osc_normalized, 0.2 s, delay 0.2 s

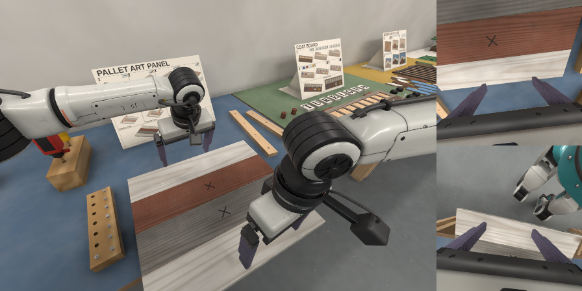R 306 -111 72, 1 0 -100, -53 85 0, 128. L 564 103 75, 27 15 -95, -48 87 0, 128. Base. Head 0 40. Camera 155 0 456, 77 0 -64, 0 -100 0

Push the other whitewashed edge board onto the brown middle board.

[0.000, 0.000, 0.000, 0.000, 0.000, 0.000, -1.00, 0.103, -0.008, 0.023, -0.034, 0.054, -0.010, -1.00, 0.000, 0.000, 0.000, 0.000, 0.000]
